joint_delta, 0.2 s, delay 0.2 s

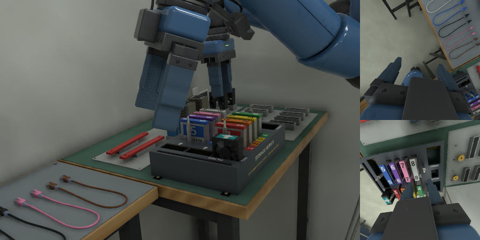R joints -35 21 89 3 -114 37, 451 64 158, -8 1 -100, 0 -100 -1, 39. L joints 50 0 131 0 -111 0, 321 503 236, 22 26 -94, 77 -64 1, 94. Torso joints 830. Base. Camera 48 850 352, 54 -79 -29, -84 -55 -7

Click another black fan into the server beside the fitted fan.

R618493480480524374500 B500500500
